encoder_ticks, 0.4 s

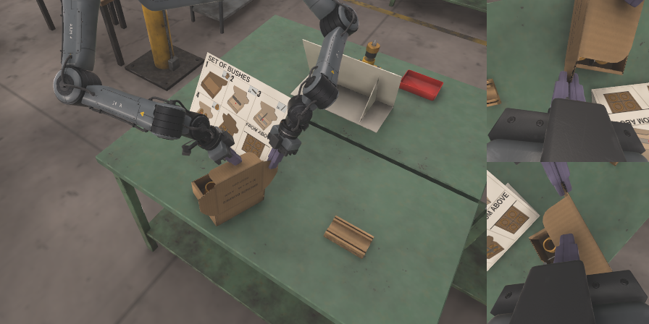R joints 40 23 -58 88 -64 -23 42, 456 22 242, 5 54 -84, 100 -9 0, 0. L joints 39 38 -59 89 -63 -21 42, 469 139 195, 10 -38 -92, -97 -25 0, 5. Torso joints 720. Base. Camera 1116 -182 1093, -59 20 -78, 32 95 1
2509,2314,1383,3054,1317,1787,2521,0,2488,2486,1380,3061,1329,1803,2522,5,720,0,0,2048

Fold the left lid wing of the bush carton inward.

2519,2329,1394,3057,1296,1803,2526,0,2488,2484,1380,3058,1331,1801,2524,0,720,0,0,2048
